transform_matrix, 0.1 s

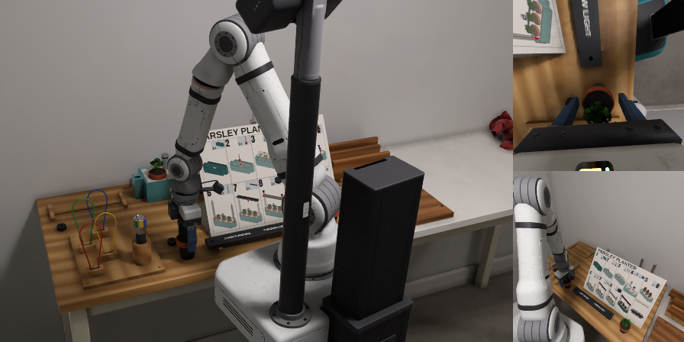R 365 168 57, 1 0 -100, -99 17 -1, 74. Base. Camera -874 785 984, 74 -50 -46, -55 -84 3
matrix: -0.169 -0.986 0.007 0.365 -0.986 0.169 0.000 0.168 -0.001 -0.007 -1.000 0.057; gripper: 0.074
base: 0.000 0.000 0.000

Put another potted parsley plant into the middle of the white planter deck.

matrix: -0.174 -0.985 0.007 0.365 -0.985 0.174 0.000 0.168 -0.001 -0.007 -1.000 0.057; gripper: 0.034
base: 0.000 0.000 -0.001
